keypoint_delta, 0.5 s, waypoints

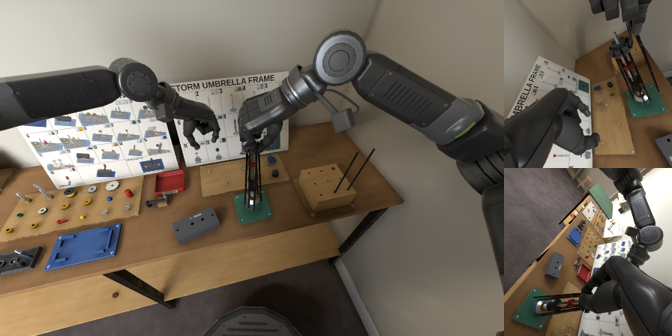R 7 301 328, -10 98 20, -98 -6 -18, 0, tips 15 36 125, 17 50 125, 6 44 66, -10 41 59, -22 40 54. L -129 370 429, 0 100 0, -83 0 -55, 20, tips 15 -22 124, 15 -71 125, 6 -44 75, -10 -40 66, -21 -39 59. Base. Head 1 44. Camera 593, 0 74 67, 100 0 0

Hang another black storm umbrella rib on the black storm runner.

R501500501501500500501500500t501509497i501496499m500500500r500500501l500500500 L500500500504500503496501498t500501500i500500500m500501500r500500500l500500500 B500500500 E499500
